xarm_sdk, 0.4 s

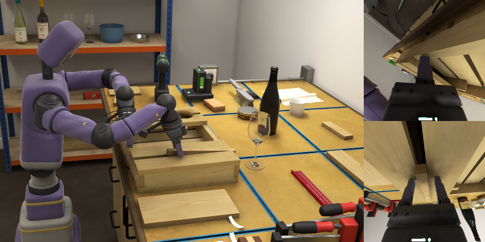R 466 -298 107, 26 1 -97, -4 100 0, 42. L 319 -175 87, 2 -54 -84, 75 57 -34, 0. Camera 113 -1642 803, 24 89 -39, 97 -24 4
right.set_servo_cartesian([466.1, -298.0, 107.3, 179.7, 14.9, -177.9])
right.set_gripper_position(525)
left.set_servo_cartesian([319.1, -174.8, 86.6, -157.9, 24.7, 136.9])
left.set_gripper_position(0)

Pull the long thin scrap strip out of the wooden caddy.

right.set_servo_cartesian([466.4, -298.4, 106.7, 179.6, 14.8, -177.9])
right.set_gripper_position(0)
left.set_servo_cartesian([318.6, -175.3, 79.0, -158.1, 24.0, 136.7])
left.set_gripper_position(6)
